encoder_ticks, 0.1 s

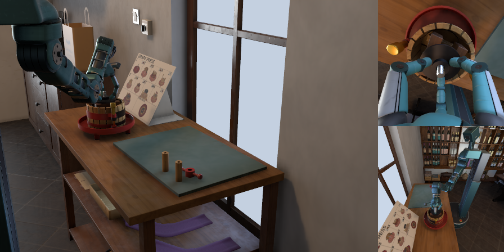R joints -60 51 76 21 -92 154, 331 519 166, 0 0 -100, 7 -100 0, 43, tips 0 -31 151, 25 15 151, -26 15 151. Torso joints 582. Base. Camera 67 -1293 678, 32 88 -34, 94 -34 0
1361,2625,2916,2284,1002,3797,43,0,-31,151,25,15,151,-26,15,151,582,0,0,2048

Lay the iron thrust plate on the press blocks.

1362,2626,2917,2284,1000,3797,49,0,-34,151,29,17,152,-29,17,152,582,0,0,2048
